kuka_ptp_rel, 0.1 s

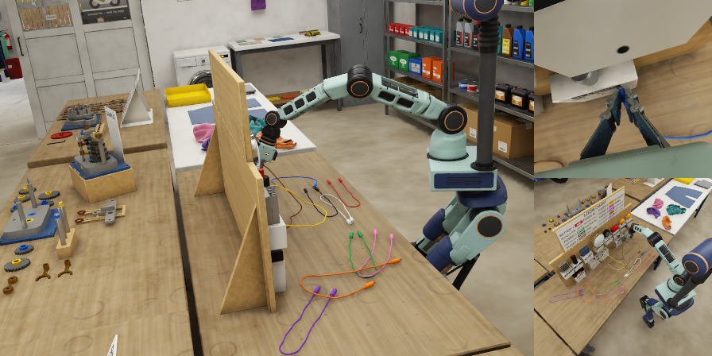R joints -18 58 -27 66 46 41 -45, 777 93 68, 41 17 -89, 38 -93 0, 11. Torso joints 293. Base. Camera 219 2095 855, 22 -91 -34, -97 -20 -10

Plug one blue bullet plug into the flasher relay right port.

GRIP(0.0)
